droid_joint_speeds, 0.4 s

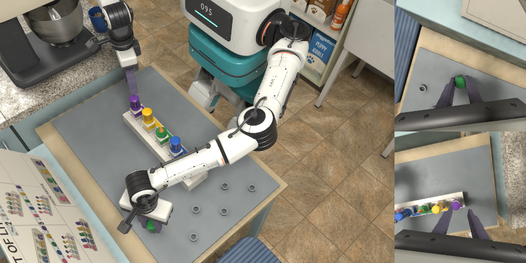R joints 111 26 -101 106 -72 84 98, 401 -69 188, 0 0 -100, -34 -94 0, 46. L joints 88 30 -106 53 99 -76 -128, 605 289 28, 0 0 -100, 50 -87 0, 31. Torso joints 326. Base. Camera 745 640 1019, -38 -43 -82, -76 66 1

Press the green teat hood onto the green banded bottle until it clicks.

[0.00, 0.00, 0.00, 0.00, 0.00, 0.00, 0.00, 0.64, 0.14, 0.03, -0.08, 0.09, 0.08, -0.04, 0.17, 0.83, 0.000, 0.000, 0.000, 0.000]
